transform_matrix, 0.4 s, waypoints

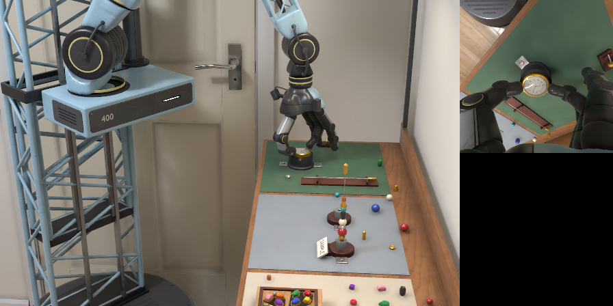R 466 343 42, 5 -1 -100, 7 100 0, 44, tips 0 -36 158, 30 95 176, 0 31 160, -30 94 176. Camera 1590 -971 765, -67 63 -39, 69 72 -2
matrix: -0.997 0.068 0.048 0.466 0.068 0.998 -0.006 0.343 -0.048 -0.003 -0.999 0.042; gripper: 0.044; thumb: 0.000 -0.036 0.158; index: 0.030 0.095 0.176; middle: 0.000 0.031 0.160; ring: -0.030 0.094 0.176

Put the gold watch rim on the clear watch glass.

matrix: -0.569 0.821 0.033 0.467 0.820 0.570 -0.041 0.342 -0.052 0.004 -0.999 0.042; gripper: 0.029; thumb: 0.000 -0.030 0.156; index: 0.030 0.095 0.177; middle: 0.000 0.022 0.156; ring: -0.030 0.095 0.176
